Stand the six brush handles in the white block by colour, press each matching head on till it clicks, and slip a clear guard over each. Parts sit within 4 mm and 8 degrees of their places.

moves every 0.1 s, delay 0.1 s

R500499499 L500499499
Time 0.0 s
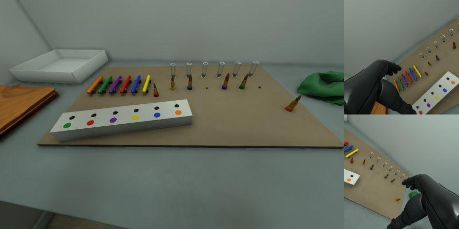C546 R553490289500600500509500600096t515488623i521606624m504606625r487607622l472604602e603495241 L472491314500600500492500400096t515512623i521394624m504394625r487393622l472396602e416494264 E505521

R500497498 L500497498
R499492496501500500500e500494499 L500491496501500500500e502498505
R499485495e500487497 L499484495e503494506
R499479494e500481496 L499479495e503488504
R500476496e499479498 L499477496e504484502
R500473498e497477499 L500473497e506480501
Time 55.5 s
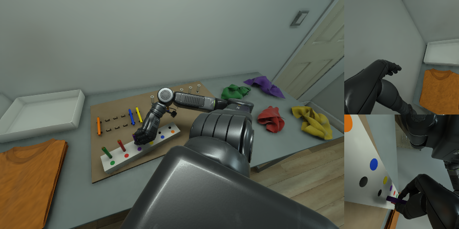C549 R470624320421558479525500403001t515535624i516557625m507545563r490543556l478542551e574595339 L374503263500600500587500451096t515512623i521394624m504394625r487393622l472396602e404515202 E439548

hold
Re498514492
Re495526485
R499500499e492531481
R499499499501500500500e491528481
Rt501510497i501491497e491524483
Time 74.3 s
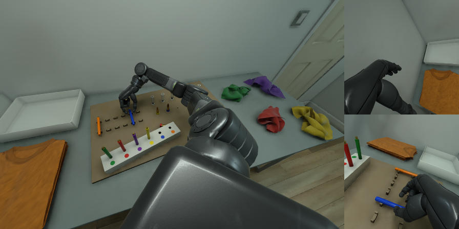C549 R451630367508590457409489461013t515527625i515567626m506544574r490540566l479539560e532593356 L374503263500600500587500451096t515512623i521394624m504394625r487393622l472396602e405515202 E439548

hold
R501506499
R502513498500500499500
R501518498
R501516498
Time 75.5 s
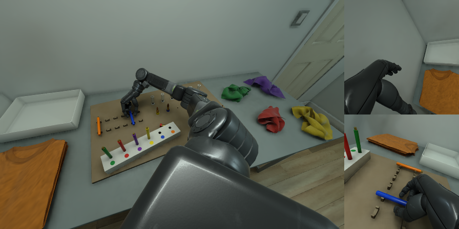C549 R452637366509590457408490461013t515527625i515566626m506544574r490540566l479539560e531595355 L374503263500600500587500451096t515512623i521394624m504394625r487393622l472396602e405515202 E439548

Ri500494500
Rt500505500i501494500
Rt500505500i501494500
Rt500505500i500499500
Rt501504499i501494498
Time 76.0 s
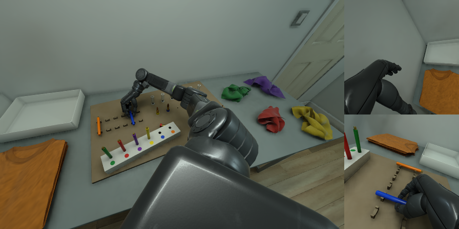C549 R452638367508590457408490461002t515534625i516559627m506544574r490540566l479539560e531596355 L374503263500600500587500451096t515512623i521394624m504394625r487393622l472396602e405515202 E439548

Rt501511496i502487495m500500497r500500498l500500498
Rt502517493i504480492r500500497
R501497499t502518493i504480492m500500497l501500497
R501491499t502518493i503480492m500500497r500500497l501501497
R502485498501499501500m500500497r500500497
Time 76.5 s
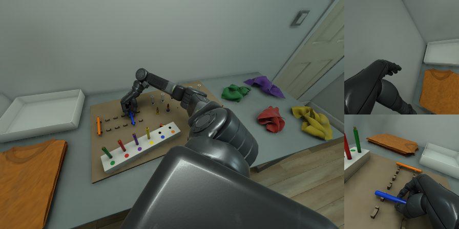C549 R452637367508590457408490461000t517536624i520558626m506544571r490540563l479539557e531595355 L374503263500600500587499451096t515512623i521394624m504394625r487393622l472396602e405515202 E439548

R505480496502497504500m500500497l501500498
R508478493504495507500m500500497r500500497l500500498
R512480490506492510500
R514482489507491513500t505518494m500500497r500501497l500500498
R515484488508490515500
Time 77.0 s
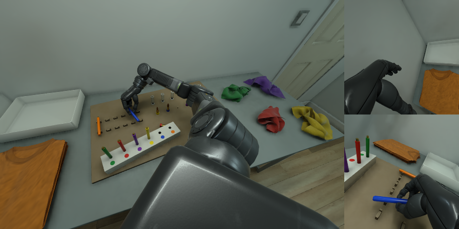C549 R455629364502593464413483453000t513536624i519557626m506544567r490540559l479540554e537593355 L374503263500600500587500451096t515512623i521394624m504394625r487393622l472396602e405515202 E439548

R515486488508489516500m500500497l500501498e529491498
R515487488508489516500
R516487487508489515500t506518493m500501498r500501499
R517488487508489515500
R517488487508489515500r500501499l500501499
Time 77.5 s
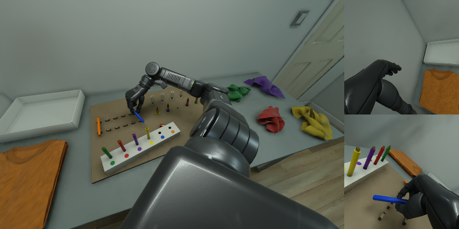C549 R462623359482595476430470435000t515536624i519557626m506545563r490541557l478541552e551589354 L374503263500600500587500451096t515512623i521394624m504394625r487393622l472396602e404515202 E439548

R517489487508489515500
R517490487508489515500
R518490488509489515500r499502499
R518490487509489515500
R518491487508489515500
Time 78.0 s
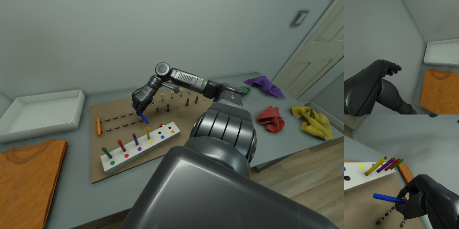C549 R469617354460591485453466419000t516536624i519557626m506545563r490543556l478542551e564586350 L374503263500600500587500451096t515512623i521394624m504394625r487393622l472396602e404515202 E439548

R517492487508489515500
R517492488508489515500t506519493
R517492488508489515500
R517492488508489515500
R517492487508489515500
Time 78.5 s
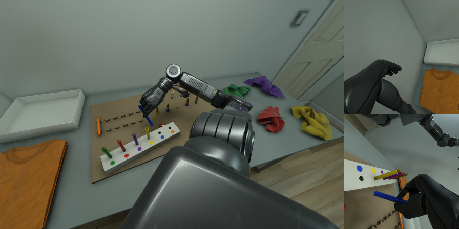C549 R477613348440579488478469407001t518536624i519557626m506545563r490543555l478542551e572594341 L374503263500600500587500451096t515512623i521394624m504394625r487393622l472396602e404515202 E439548

R517493487508489515500
R517494487508489515500
R517495488508489515500e508513481
R517496488508490515500e507511482
R517497488509489515500
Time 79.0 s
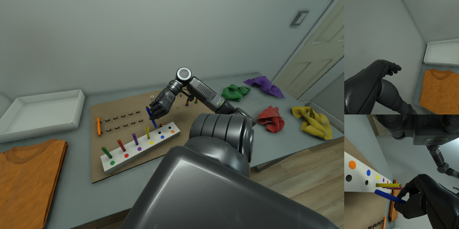C549 R486610342423562485503481402001t518535624i519557626m506545563r490543555l478542551e576603331 L374503263500600500587500451096t515512623i521394624m504394625r487393622l472396602e404515202 E439548

R517498487509489514500
R517502487508490514500
R515506489507491513500
R511511492505493509500
R506512495503496505500
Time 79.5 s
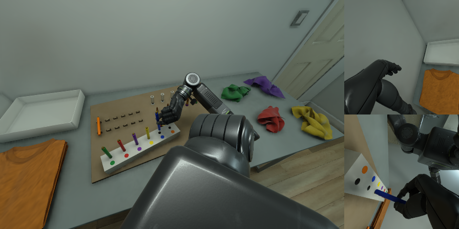C549 R494610336413544479522498403001t518535624i519557626m506545563r490543555l478542551e578609320 L374503263500600500587500451096t515512623i521394624m504394625r487393622l472396602e404515202 E439548

R502509497
hold
hold
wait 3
R498499500
hold
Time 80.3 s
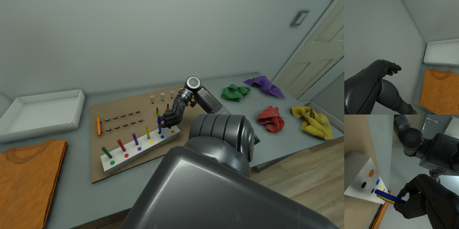C549 R495613336412542478525500403001t518535624i519557626m506545563r490543555l478542551e578611317 L374503263500600500587500451096t515512623i521394624m504394625r487393622l472396602e404515202 E439548

hold
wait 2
R500501499501500501500
R500503499502500503500t502519493
R500505499
R499505499
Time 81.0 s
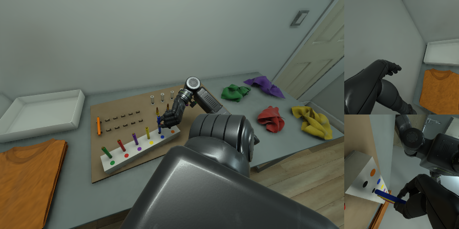C549 R494614336411541478524502403001t518535624i519557626m506545563r490543555l478542551e578612317 L374503263500600500587500451096t515512623i521394624m504394625r487393622l472396602e404515202 E439548

R499505499
R499505499
R499505499
R500506499
R500505499
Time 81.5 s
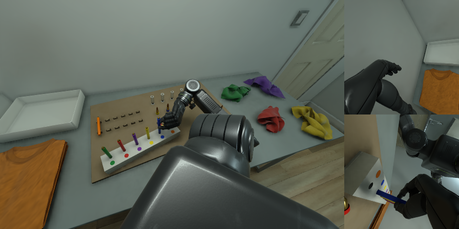C549 R494617336411540479524502403001t518535624i519557626m506545563r490543555l478542551e577613315 L374503263500600500587500451096t515512623i521394624m504394625r487393622l472396602e404515202 E439548

R500505500
R499505500
R499506500
R499506499
R499505499
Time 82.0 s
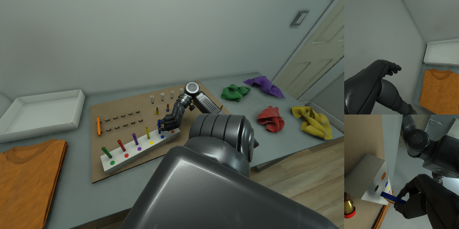C549 R494620336411540479524502403001t518535624i519557626m506545563r490543555l478542551e577614314 L374503263500600500587500451096t515512623i521394624m504394625r487393622l472396602e404515202 E439548

R500505499e502499500
R500505499
R500505499
R499504499
hold
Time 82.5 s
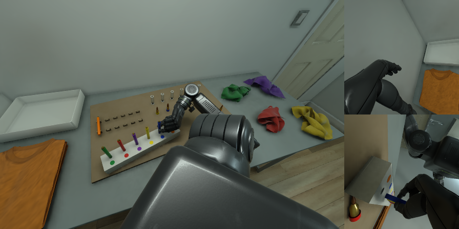C549 R495623336411540478524502403001t518535624i519557626m506545563r490543555l478542551e578614314 L374503263500600500587500451096t515512623i521394624m504394625r487393622l472396602e404515202 E439548

hold
hold
Rt502511497i500489496
R499498500t500501500i500499500
Rt500499500i500501500
Rt500499500i500502500
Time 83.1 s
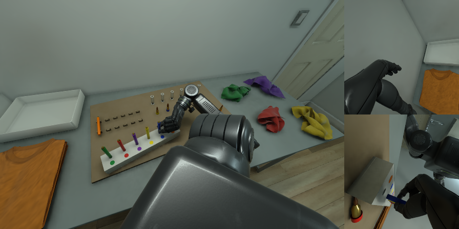C549 R494624336411540479524502403002t518534625i518558626m506545563r490543555l478542551e577614314 L374503263500600500587500451096t515512623i521394624m504394625r487393622l472396602e404515202 E439548

Rt500498499i500502499
R501498499t500498500i500502500
R506496500t499494500i499507500m500499504r500499502l500499501
R512492502i498506500m500498507r500498506l501498505
R519483505499501498500t498496500m500498508r500498504l500499504e513487501
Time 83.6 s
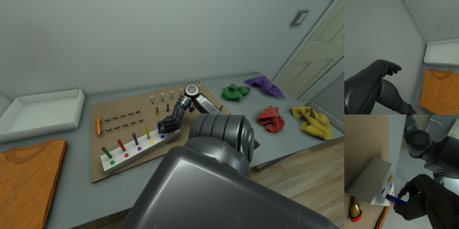C549 R495623336411540479524502403008t517531625i518562626m506545564r490543556l478542551e578614314 L374503263500600500587500451096t515512623i521394624m504394625r487393622l472396602e404515202 E439548

R524474506498502496500i498501500m500500506r500497504l501498504e523474505
R523468507495505492500m500500502r500498504l501498503e524470507
R518465507493508488500m500500502l501499503e519474508
R507464509492510486500m500500502e510478514
R494467510492510485500r500500502l500500501e504478521
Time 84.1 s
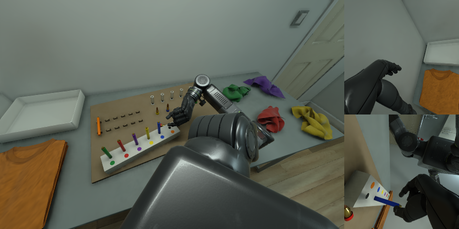C549 R506611339414548482518494402013t515527624i515567626m506543572r490539563l479538557e586603316 L374503263500600500587500451096t515512623i521394624m504394625r487393622l472396602e404515202 E439548

R479476510491510485500m500501502l500500501e498478527
R467487509491511485500r500501502l500500501
R461496507491511485500e487486530
R460500505492511486500e486486529
R460504503492511486500e485481530
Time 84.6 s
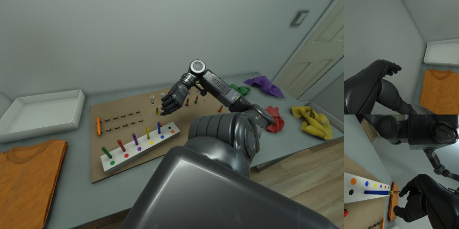C549 R496602344427567487496478403013t515527625i515567626m507544574r490540566l478539559e585593329 L374503263500600500587500451096t515512623i521394624m504394625r487393622l472396602e404515202 E439548

R460506502492511485500e484475531
R460507503492511485500e481471532
R460508503492511486500e479466532
R460509502491511486500e476458533
R460510501491510486500e469442535
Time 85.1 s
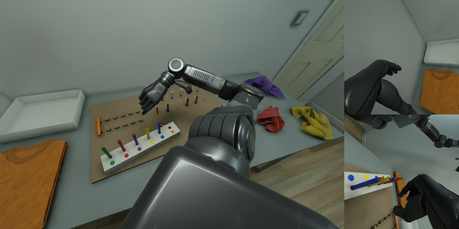C549 R477606346445583488472468410013t515527625i515566626m507544574r490540566l478539559e576580345 L374503263500600500587500451096t515512623i521394624m504394625r487393622l472396602e404515202 E439548

R461510502492510485500
R462510504493511485500e448420529
R462511505493512485500e442441520
R460513502492511486500e444471515
R460512502492511486500e450491511
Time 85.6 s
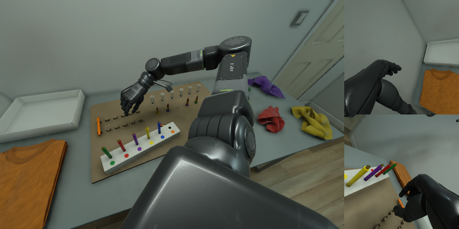C549 R459611347466592483447466422013t515527625i515566626m507544574r490540566l478539559e554546360 L374503263500600500587500451096t515512623i521394624m504394625r487393622l472396602e404515202 E439548

R461512502492511486500e454504509
R463511502492511486500e457506506
R472507501494508489500e468504503
R486503500
R497499499500502499500
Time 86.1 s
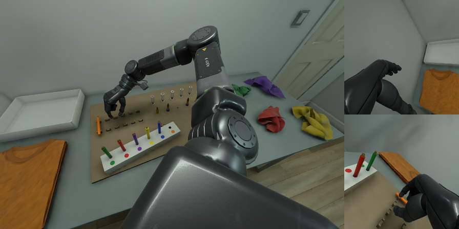C550 R441617348485595474427472437013t515527625i515566626m507544574r490540566l478539559e531545364 L374503263500600500587499451096t515512623i521394624m504394625r487393622l472396602e405514202 E439548

hold
hold
hold
hold
hold
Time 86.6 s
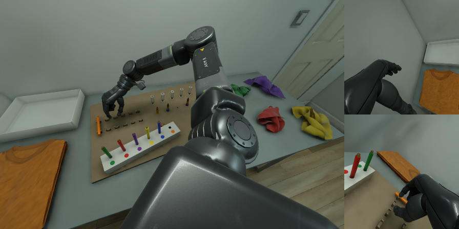C550 R440617348486596474426472439013t515527625i515566626m507544574r490540566l478539559e530545364 L374503263500600500587500451096t515512623i521394624m504394625r487393622l472396602e405514202 E439548

R501499498
hold
hold
hold
hold
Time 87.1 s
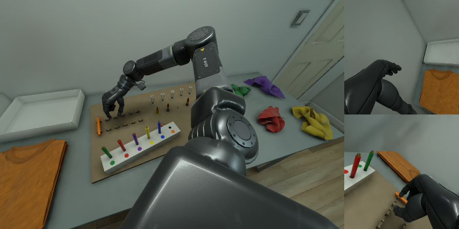C550 R440618348486596474426472439013t515527625i515566626m507544574r490540566l478539559e531545364 L374503263500600500587500451096t515512623i521394624m504394625r487393622l472396602e405514202 E439548

hold
R502497501
R504495503501501500500
R507493507501502499500
R510491510501502499500
R513490513502503499500
R516487515502504499500
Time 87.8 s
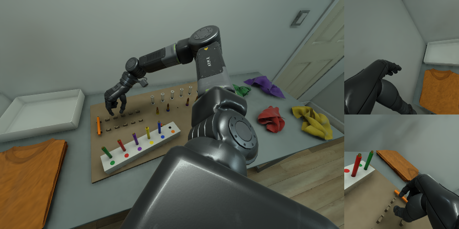C550 R443615352486596476424474440013t515527625i515566626m507544574r490540566l478539559e534544364 L374503263500600500587500451096t515512623i521394624m504394625r487393622l472396602e405514202 E439548

R519486517501505498500e519494497
R521485518501505498500e521494496
R523485518501506498500e525496495
R525486517500507498500e527503495
R526487516499507497500e528506494
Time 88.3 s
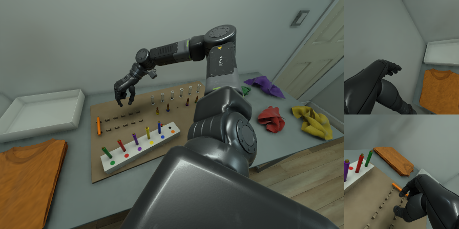C549 R453609361486597479418477447013t515527625i515566626m507544574r490540566l478539559e544543362 L374503263500600500587500451096t515512623i521394624m504394625r487393622l472396602e405515202 E439548

R527489513498507497500e526509494
R526490510497507498500e526510493
R524493507496507499500e526515492
R522496504496506499500e524521492
R519499500495505498500e520525493
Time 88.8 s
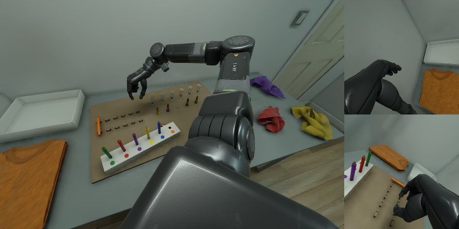C549 R466605367486596476412477459013t515527625i515566626m507544574r490540566l478539559e558547359 L374503263500600500587500451096t515512623i521394624m504394625r487393622l472396602e404515202 E439548

R514500496494505498500e516527494
R509503492493504498500e511530495 Le500500501
R503504488493502499500e506534495
R497503485493500500500e500533497
R492503483493499499500e494534498
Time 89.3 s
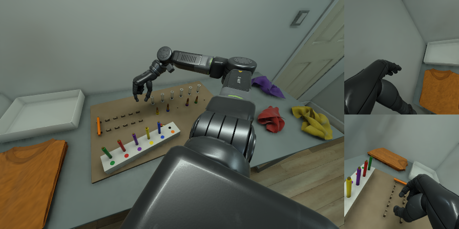C549 R471606364487593466409475467013t515527625i515566626m507544574r490540566l478539559e566562356 L374503263500600500587500451096t515512623i521394624m504394625r487393622l472396602e404515202 E439548

R488503481494498499500e489533499
R483500479495497499500e484532500
R480499478496496499500e480529501
R477497477496495499500e476526502
R477495477498495499500e474521503
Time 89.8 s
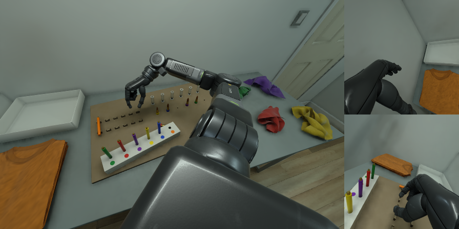C549 R463607354490590457410474466013t515527625i515566626m507544574r490540566l478539559e559578355 L374503263500600500587500451096t515512623i521394624m504394625r487393622l472396602e404515202 E439548

R476493477499495499500e473518503
R477491477500495499500e471515503
R478490478501495499500
R479489479501495499500
R482489481502495499500
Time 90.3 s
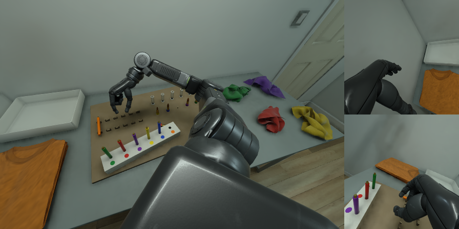C549 R452604343497589455413476458013t515527625i515566626m507544574r490540566l478539559e546587357 L374503263500600500587500451096t515512623i521394624m504394625r487393622l472396602e404515202 E439548

R484489483502496499500
R486491485502496499500
R489492488502497499500
R492493491502498500500
R495494493
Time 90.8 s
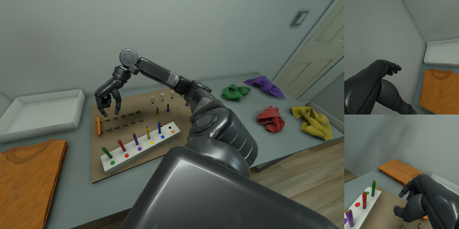C549 R445600337502591458415479451013t515527625i515566626m507544574r490540566l478539559e534589358 L374503263500600500587500451096t515512623i521394624m504394625r487393622l472396602e405515202 E439548

R498497495501499500500
hold
hold
R496503501
R490507503499501499500
